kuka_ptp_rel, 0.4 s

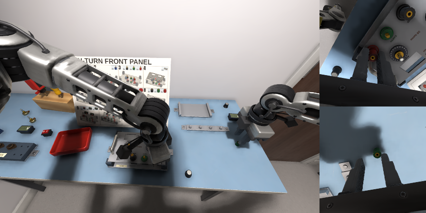R joints 67 72 -83 116 -103 79 -44, 370 -317 43, 1 0 -100, -100 3 -1, 30. L joints 98 14 -114 121 -94 67 -144, 286 14 65, 0 0 -100, 94 34 0, 15. Torso joints 448. Base. Head 0 46. Camera 121 0 472, 70 0 -72, 0 -100 0

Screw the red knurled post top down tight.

L: PTP_REL {A1 0.11, A2 -0.07, A3 -0.18, A4 0.23, A5 -0.46, A6 -0.16, A7 -15.92}
L: GRIP(14.5)
